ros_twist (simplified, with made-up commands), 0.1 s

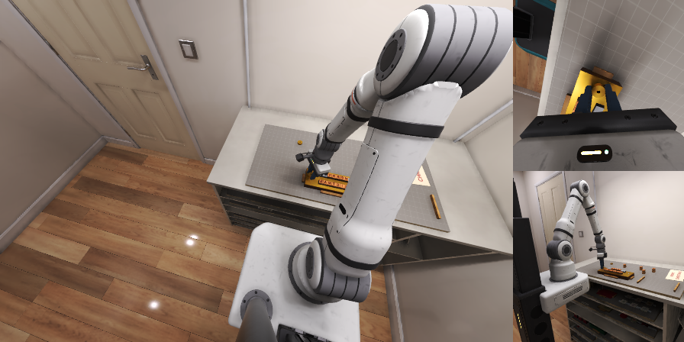R 443 32 913, 0 0 -100, 88 48 0, 24. Base. Camera -9 168 1574, 52 14 -84, 26 -97 0

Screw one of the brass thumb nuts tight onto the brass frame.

twist: {linear: {x: 0.001, y: 0.001, z: -0.017}, angular: {x: 0.00, y: 0.00, z: 0.00}}
gripper: {position: 0.000}
cmd_vel: {linear: {x: 0.000, y: 0.000}, angular: {z: 0.00}}
